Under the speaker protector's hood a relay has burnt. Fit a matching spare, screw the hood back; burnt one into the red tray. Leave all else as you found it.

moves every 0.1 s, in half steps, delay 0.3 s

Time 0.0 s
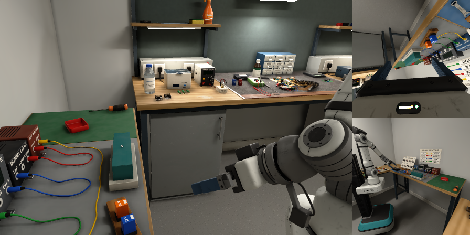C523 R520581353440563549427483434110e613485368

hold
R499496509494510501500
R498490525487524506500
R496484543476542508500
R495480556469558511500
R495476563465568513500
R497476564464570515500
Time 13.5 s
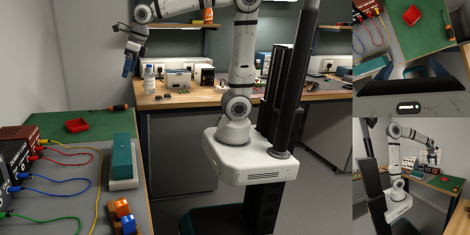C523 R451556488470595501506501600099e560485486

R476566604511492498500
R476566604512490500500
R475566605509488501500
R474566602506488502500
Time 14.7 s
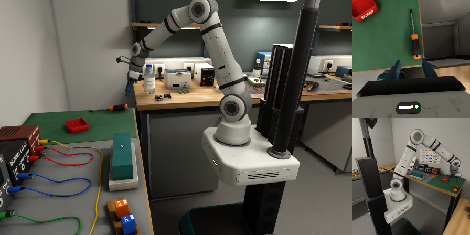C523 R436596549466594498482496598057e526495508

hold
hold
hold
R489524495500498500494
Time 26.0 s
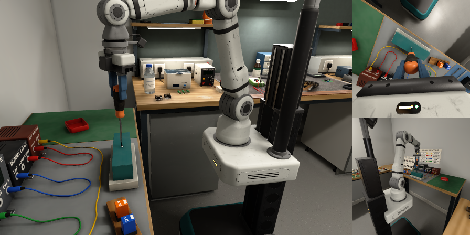C523 R457559421500600500575500434031e536490469

R497516501500406500500
R496516500501380498500
R496516500501374498500
R497516498501374498500
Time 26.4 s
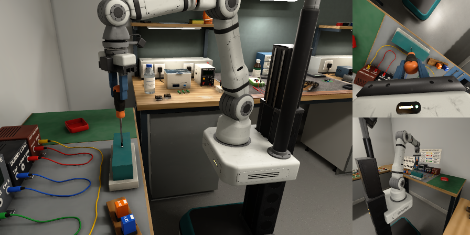C523 R457559421500600500583500444031e536490469

R498516499500374500500
R499514497500372500500
R498514496501372498500
R498514496501374498500
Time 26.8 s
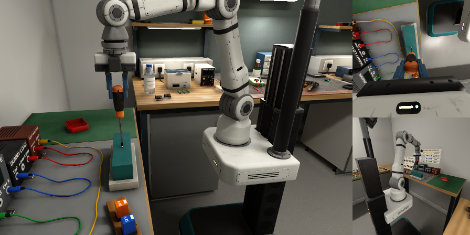C523 R456559421500600500597500526031e536490469

R499514497501374498500
R499514497501374498500
R499514497503374499500
R501514498503374499500
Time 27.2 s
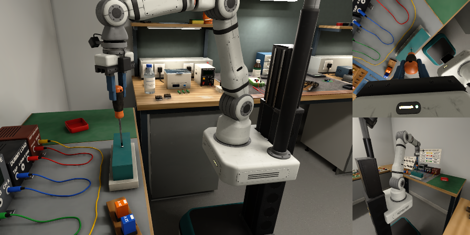C523 R456559421499600500550501586031e535490469

R501514498503372499500
R501514498503372499500
R501514498503374499500
R503514499503374499500
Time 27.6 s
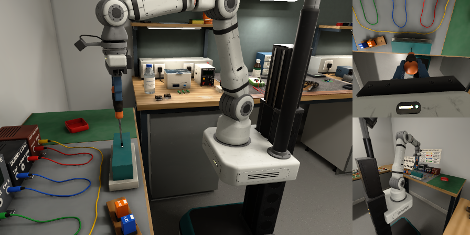C523 R456559420499600499465500594031e535490468

R502514501503374499500
R502514501503374499500
R501514503503374499500
R501514503503372499500
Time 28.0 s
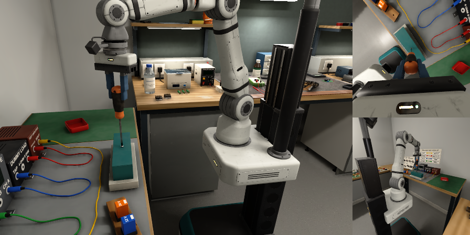C523 R457559420500600499405500532031e536490468

R501514503503382499500
R499514502502424501500
R499514502500468500500
hold
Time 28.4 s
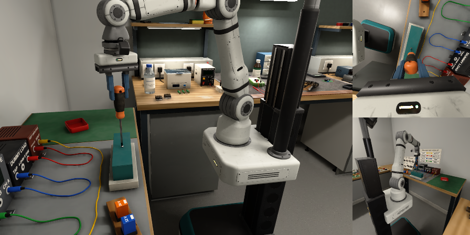C523 R457559420500600499422500437031e536490469

hold
R498502499
R498492499503508499500
R498490499502548501500
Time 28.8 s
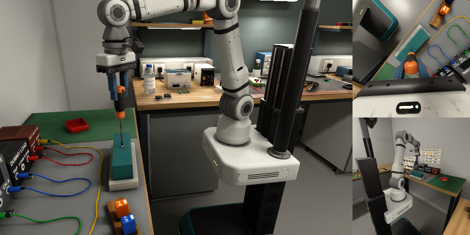C523 R457559420500600499447499415031e536490469

R498492499500594500500
R498496499500620500500
R497500498500624500500
R498500499500624500500
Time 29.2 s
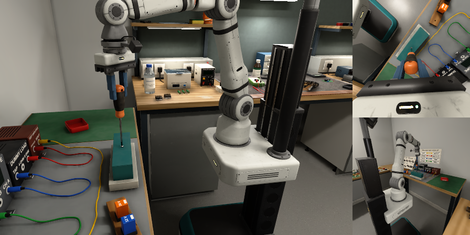C523 R457558420500600500437500422031e536490468

R499498502500624500500
R499500502500626500500
R497500501500626500500
R499500502498624499500
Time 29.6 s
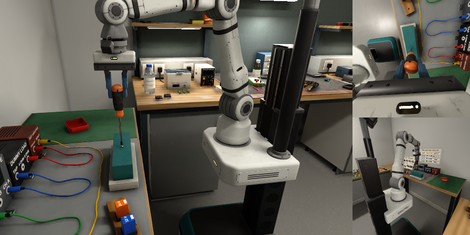C523 R457558419500600500400500497031e535490468

R498498503498624499500
R501500503500626500500
R501498503500626500500
R501500503500624500500
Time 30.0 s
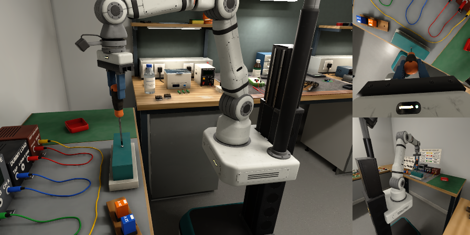C523 R456558420500600500435500576031e535490468

R501500503500624500500
R502500501500626500500
R502498501500626500500
R502498501499626502500
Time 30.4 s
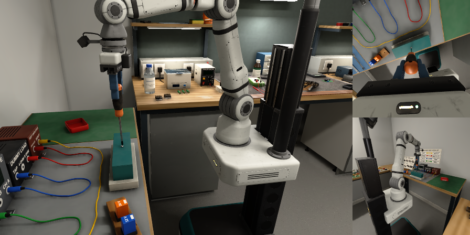C523 R456558420500600500518500598031e535490468

R502500501499624502500
R504500500500624500500
R502500501498626499500
R503500499500626500500
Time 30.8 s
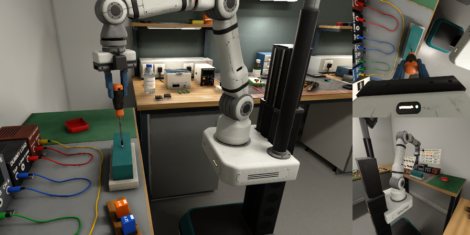C523 R456558421500600500588500548031e535490469

R503502499500616500500
R503508499500576500500
R500514500500522500500
R499512502500456500500
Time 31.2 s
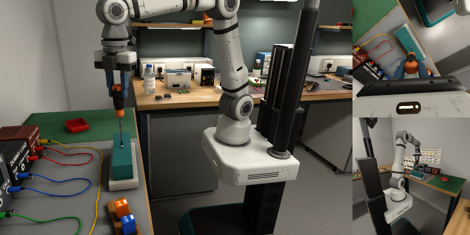C523 R457558421500600500593500462031e536490469

R497512501500406500500
R496510500500380500500
R496510500502374501500
R497510498502372501500
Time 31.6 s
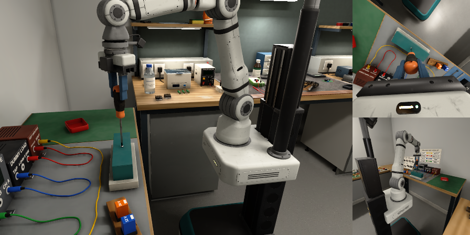C523 R457559421500600500583500444031e536490469

R497510498500372500500
R497510498501372498500
R497510498501372498500
R499510497502372501500
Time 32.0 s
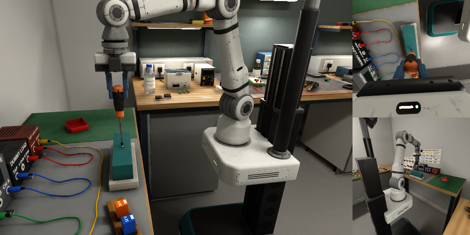C523 R457559421500600500597500526031e536490469

R499510497500372500500
R499510497501372498500
R499510497503374499500
R501510498502374501500
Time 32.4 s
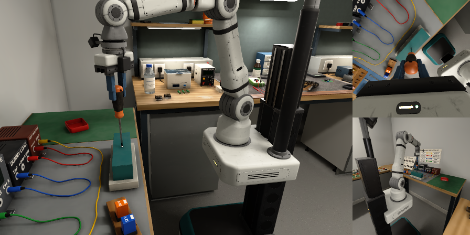C523 R456559420500600500551500586031e535490469

R501510498502372501500
R499510497503372499500
R501510498503372499500
R500510500503372499500
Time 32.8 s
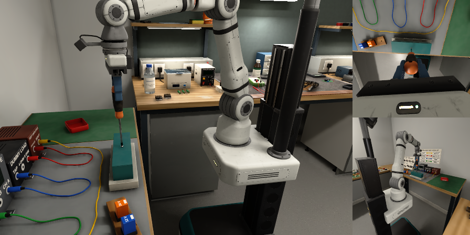C523 R456559420499600499455500589031e535490468

R502510501500372500500
R502510501503374499500
R502510501502374501500
R502510501502372501500
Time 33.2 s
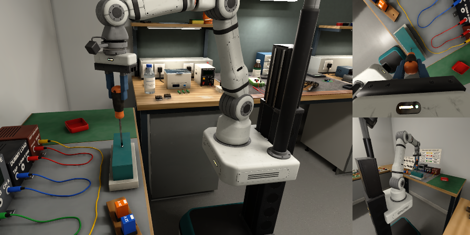C523 R457559420500600499402500521031e535490468

R501510503503380499500
R499510502503422499500
R499510502500466500500
R499510502500492500500
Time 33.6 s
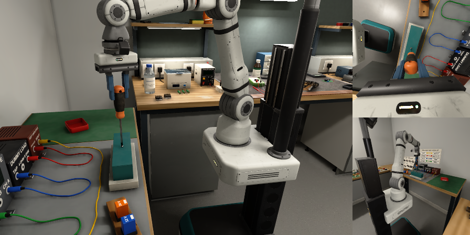C523 R457559420500600499422499438031e536490469

hold
hold
R498500499
R497492501500508500500
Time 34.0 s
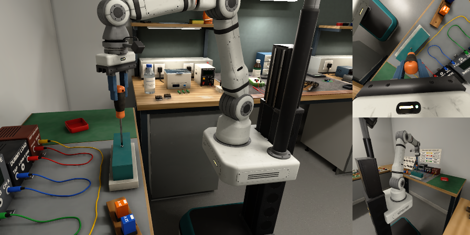C523 R457559420500600499448499415031e536490469

R498490499500548500500
R498492499500594500500
R498498499500618500500
R498500499500624500500
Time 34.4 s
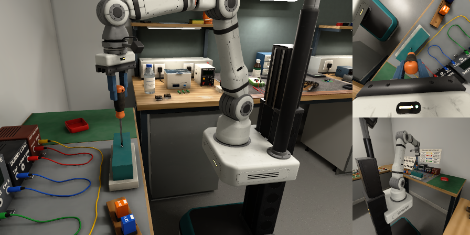C523 R457559420500600500447500415031e536490469

R500500500500624500500
R498498499500626500500
R497500501498626499500
R496500502498626499500
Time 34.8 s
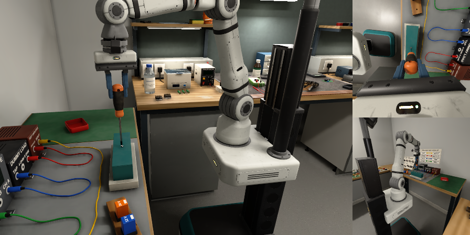C523 R457558420500600500406500465031e536490468

R498498503498624499500
R499498502500624500500
R499500502500624500500
R501500503500626500500
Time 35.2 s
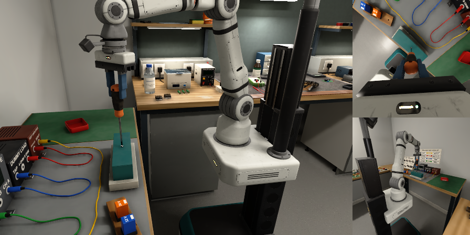C523 R456558420500600500420500560031e535490468

R501500503498626499500
R501498503498626499500
R501498503500624500500
R503500502500624500500
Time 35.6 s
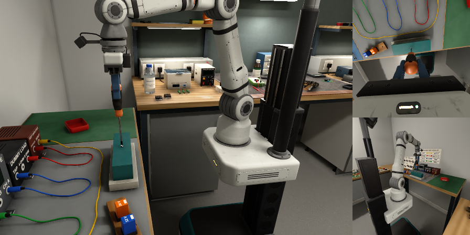C523 R456558420500600500484500599031e535490468

R503500502500624500500
R503498502500626500500
R502498501500626500500
R503500499500626500500
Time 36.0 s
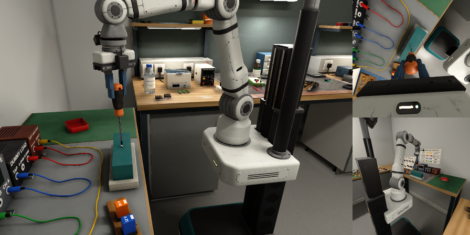C523 R456557421500600500567500574031e535490469

R503502499500624500500
R503504499499616502500
R501508498499576502500
R501512498500524500500
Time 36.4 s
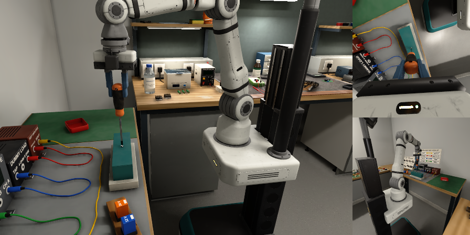C523 R457557421500600500600500495031e536490469

R498512499500456500500
R497512501500406500500
R497510501500380500500
R497510501500374500500
